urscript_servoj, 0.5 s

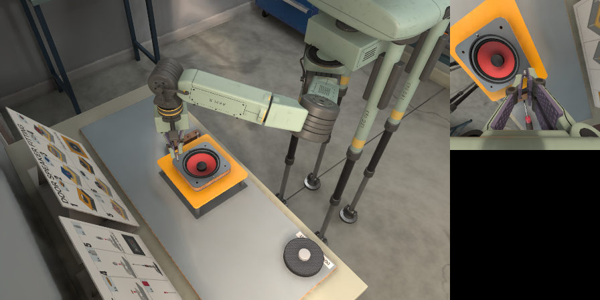R joints -42 112 79 88 68 101 -113, 744 -59 141, 0 -1 -100, 88 -47 0, 8. Torso joints 606. Base. Camera 1057 568 921, -40 -52 -75, -79 61 0
servoj([-0.7249, 1.9576, 1.3831, 1.5355, 1.1790, 1.7546, -1.9709])
rq_move(239)
set_torso([0.606])
set_base([0.000, 0.000, 0.0000])

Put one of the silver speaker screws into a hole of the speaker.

servoj([-0.7273, 1.9522, 1.3877, 1.5509, 1.1842, 1.7448, -1.9778])
set_base([0.000, 0.000, 0.0002])
